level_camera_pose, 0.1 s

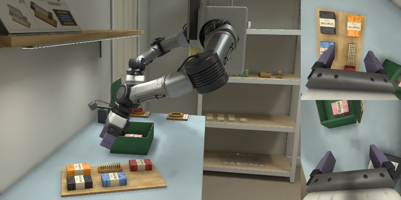R -77 349 1750, -7 87 -49, -99 0 13, 94. L -150 393 1171, -46 89 -8, -16 0 99, 82. Base. Camera 524, 0 21 98, 100 -2 0
R481587687493587451401500513094 L463598543454589492484500599082 B500500500

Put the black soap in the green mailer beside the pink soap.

L456601531454588490479501598082
